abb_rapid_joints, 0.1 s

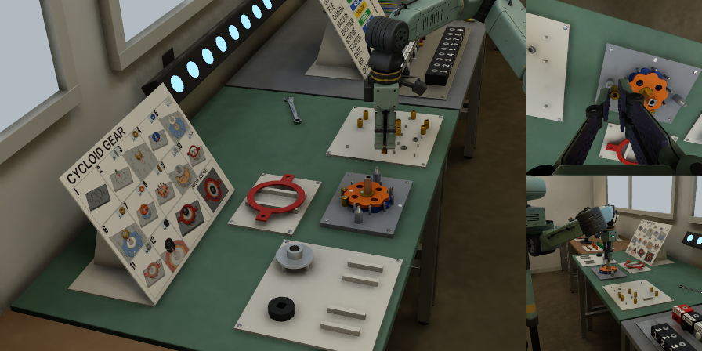R joints 79 109 -75 127 114 -90 53, 575 -67 123, -1 -1 -100, 3 100 -1, 11. Torso joints 569. Base. Camera 679 1383 912, 10 -85 -52, -99 -8 -6
MoveAbsJ [78.8,108.8,-75.2,127.3,113.8,-90.4,53.0], vmax, fine, tool0;
g_MoveTo 10.6;
Set_torso [569.1];
Set_base [0.0,0.0,0.0];

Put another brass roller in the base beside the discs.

MoveAbsJ [69.0,108.0,-76.4,123.7,112.5,-90.9,59.0], vmax, fine, tool0;
g_MoveTo 7.8;
Set_base [0.0,-0.1,0.0];
